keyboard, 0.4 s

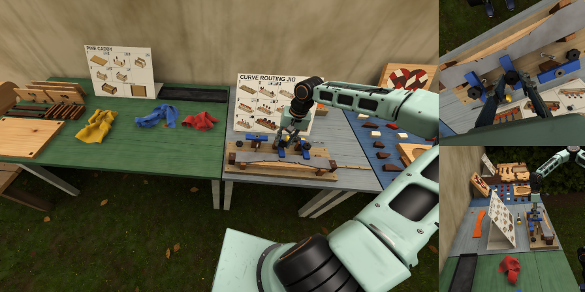R 289 611 486, 0 100 0, -97 0 26, 35. Base. Camera 1529, 0 80 61, 100 0 0

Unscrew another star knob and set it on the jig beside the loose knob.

> r1 e25 z11
